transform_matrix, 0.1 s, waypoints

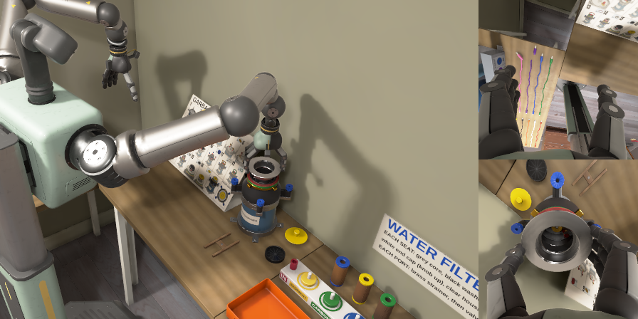R 583 -369 267, 0 2 -100, -65 76 1, 105, tips 0 -63 145, 23 55 147, 0 59 146, -23 56 147. L 477 236 348, 0 0 -100, 0 -100 0, 126, tips 0 76 145, 23 -74 147, 0 -74 147, -23 -74 147. Base. Camera -437 -1033 1201, 64 48 -60, 64 -76 7
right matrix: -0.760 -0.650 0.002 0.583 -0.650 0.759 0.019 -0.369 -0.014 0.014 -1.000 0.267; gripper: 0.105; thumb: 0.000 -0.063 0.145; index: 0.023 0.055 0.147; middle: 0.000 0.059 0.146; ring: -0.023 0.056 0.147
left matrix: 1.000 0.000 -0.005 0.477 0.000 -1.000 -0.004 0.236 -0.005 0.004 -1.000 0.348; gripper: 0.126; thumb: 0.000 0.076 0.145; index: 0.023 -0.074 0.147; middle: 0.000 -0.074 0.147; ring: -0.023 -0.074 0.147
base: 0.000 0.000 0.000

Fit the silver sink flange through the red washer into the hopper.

right matrix: -0.760 -0.650 -0.001 0.582 -0.650 0.760 0.012 -0.369 -0.008 0.010 -1.000 0.262; gripper: 0.091; thumb: 0.000 -0.047 0.147; index: 0.023 0.048 0.148; middle: 0.000 0.047 0.148; ring: -0.023 0.049 0.147
left matrix: 1.000 0.000 -0.001 0.477 0.000 -1.000 0.001 0.237 -0.001 -0.001 -1.000 0.348
base: 0.000 0.000 0.001
